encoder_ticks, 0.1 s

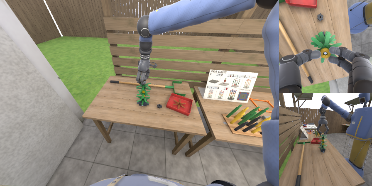R joints 122 20 -116 105 -68 27 21, 721 -22 264, -3 1 -100, -89 46 4, 21, tips 0 -24 159, 15 19 160, -15 20 161. Torso joints 629. Base. Head 1 43. Camera 140 -2 689, 73 2 -69, 2 -100 0
3436,2278,723,3247,1279,2351,2284,21,0,-24,159,15,19,160,-15,20,161,629,0,0,2048,2062,2537

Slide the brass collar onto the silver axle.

3431,2279,722,3248,1281,2346,2285,7,0,-16,155,15,12,157,-15,13,157,629,0,0,2048,2061,2538
